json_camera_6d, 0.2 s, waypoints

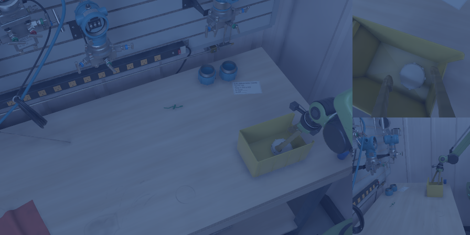R 415 82 1397, -24 41 88, 60 -65 47, 89. Camera 1258, -3 -60 -80
{"arm": {"position": [0.415, 0.082, 1.397], "rotation": [-0.764, -0.640, 0.086, 0.598, -0.650, 0.470], "gripper": 0.089}}

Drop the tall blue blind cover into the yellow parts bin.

{"arm": {"position": [0.412, 0.049, 1.360], "rotation": [-0.762, -0.643, 0.079, 0.598, -0.651, 0.467], "gripper": 0.089}}
